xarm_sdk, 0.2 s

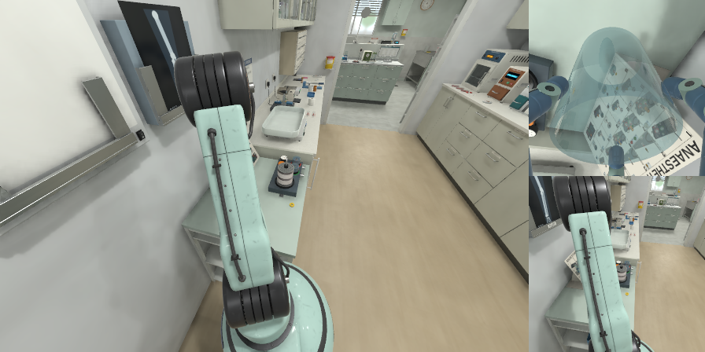R 115 -530 274, 9 -24 -97, 90 -39 18, 99, tips 0 -60 147, 50 28 147, -48 27 146. Base. Head -89 41. Camera -30 126 774, 1 -75 -66, -100 -2 0
arm.set_servo_cartesian([114.7, -530.3, 273.9, 169.3, 10.4, 64.7])
arm.set_gripper_position(594)
arm.move_thumb(0.0, -60.1, 147.0)
arm.move_index(49.8, 28.1, 146.5)
arm.move_middle(-48.5, 27.3, 146.5)
base.move(0.0, 0.0, 0.0)
head.move(-89.1, 41.0)

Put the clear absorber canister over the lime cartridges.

arm.set_servo_cartesian([62.7, -545.5, 299.1, 169.7, 10.6, 60.2])
arm.set_gripper_position(505)
arm.move_thumb(0.0, -42.1, 146.7)
arm.move_index(26.7, 15.2, 144.4)
arm.move_middle(-25.9, 14.8, 143.5)
base.move(-0.2, 0.2, 0.0)
head.move(-89.0, 41.0)
